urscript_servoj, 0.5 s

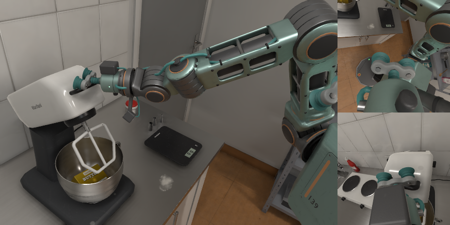R joints 154 -12 -11 103 15 25 25, 702 -333 466, 93 -35 -13, -35 -94 -1, 40. L joints 144 26 106 95 57 -57 146, 313 -26 615, -6 -68 -73, -89 -29 35, 40. Torso joints 769. Camera 645 247 785, -24 -78 -57, -97 21 12
servoj([2.6805, -0.2029, -0.1873, 1.8034, 0.2547, 0.4421, 0.4289]) # right
rq_move(0) # right
servoj([2.5092, 0.4508, 1.8434, 1.6650, 0.9883, -0.9921, 2.5397]) # left
rq_move(0) # left
set_torso([0.769])

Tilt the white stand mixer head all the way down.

servoj([2.6556, -0.1633, 0.0149, 2.0343, 0.4455, 0.6474, 0.5102]) # right
servoj([2.5102, 0.4457, 1.8407, 1.6596, 0.9882, -0.9922, 2.5380]) # left
